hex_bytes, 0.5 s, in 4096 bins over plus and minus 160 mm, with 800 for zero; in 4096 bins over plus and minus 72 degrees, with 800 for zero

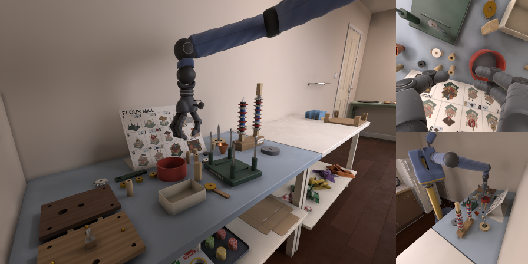R -47 223 776, 1 100 -1, -63 0 -78, 51, tips 0 -37 161, 15 36 162, -15 36 162. Base. Camera 376, 0 25 97, 100 1 0

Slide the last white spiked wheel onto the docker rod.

4D9E30A078088066EFAA2800800800800800800800800800800800800
